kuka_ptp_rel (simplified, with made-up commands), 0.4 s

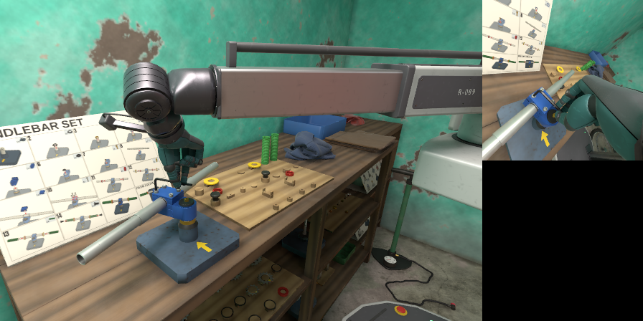R joints -74 91 319 -34 -108 111, 360 697 174, -1 -3 -100, 72 -69 1, 1, tips 14 41 122, 23 58 122, 6 55 122, -8 28 64, -17 31 56. Torso joints 687. Base. Camera -169 892 433, 78 -52 -36, -55 -83 2

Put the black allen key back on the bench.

PTP_REL {A1 0.20, A2 0.06, A3 -23.4, A4 -1.95, A5 5.43, A6 -7.93}
GRIP(0.0)
